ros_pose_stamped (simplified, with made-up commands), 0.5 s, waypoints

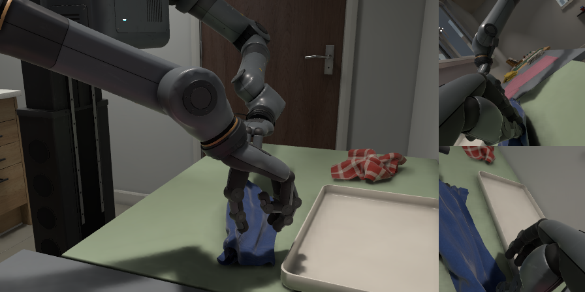R 488 -286 64, 1 -1 -100, 77 64 0, 35, tips 17 21 123, 26 72 124, 6 72 124, -13 40 67. L 389 -88 65, 5 -53 -84, -7 84 -54, 0, tips 15 -39 125, 24 -51 125, 6 -50 125, -14 -43 57. Base. Camera 641 -837 333, -36 90 -26, 93 37 0
right_pose: {position: {x: 0.4877, y: -0.2864, z: 0.0643}, orientation: {x: 0.427, y: 0.904, z: -0.003, w: 0.005}}
right_gripper: {position: 0.0345}
right_thumb: {thumb_x: 0.0170, thumb_y: 0.0211, thumb_z: 0.1234}
right_index: {index_x: 0.0258, index_y: 0.0723, index_z: 0.1243}
right_middle: {middle_x: 0.0056, middle_y: 0.0720, middle_z: 0.1244}
right_ring: {ring_x: -0.0131, ring_y: 0.0401, ring_z: 0.0671}
left_pose: {position: {x: 0.3888, y: -0.0877, z: 0.0655}, orientation: {x: -0.043, y: 0.959, z: -0.279, w: 0.013}}
left_gripper: {position: 0.0000}
left_thumb: {thumb_x: 0.0154, thumb_y: -0.0388, thumb_z: 0.1247}
left_index: {index_x: 0.0238, index_y: -0.0514, index_z: 0.1252}
left_middle: {middle_x: 0.0056, middle_y: -0.0503, middle_z: 0.1246}
left_ring: {ring_x: -0.0136, ring_y: -0.0432, ring_z: 0.0566}
base: {forward: 0.0000, left: 0.0000, turn_left: 0.000}

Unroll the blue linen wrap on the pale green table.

right_pose: {position: {x: 0.4902, y: -0.2844, z: 0.0478}, orientation: {x: 0.347, y: 0.938, z: -0.006, w: 0.002}}
right_gripper: {position: 0.0276}
right_thumb: {thumb_x: 0.0170, thumb_y: 0.0283, thumb_z: 0.1224}
right_index: {index_x: 0.0258, index_y: 0.0699, index_z: 0.1243}
right_middle: {middle_x: 0.0056, middle_y: 0.0684, middle_z: 0.1242}
right_ring: {ring_x: -0.0131, ring_y: 0.0401, ring_z: 0.0661}
left_pose: {position: {x: 0.3887, y: -0.0876, z: 0.0656}, orientation: {x: -0.043, y: 0.959, z: -0.279, w: 0.013}}
left_thumb: {thumb_x: 0.0185, thumb_y: -0.0568, thumb_z: 0.1187}
left_index: {index_x: 0.0229, index_y: -0.0409, index_z: 0.1214}
left_middle: {middle_x: 0.0056, middle_y: -0.0444, middle_z: 0.1216}
left_ring: {ring_x: -0.0135, ring_y: -0.0433, ring_z: 0.0566}
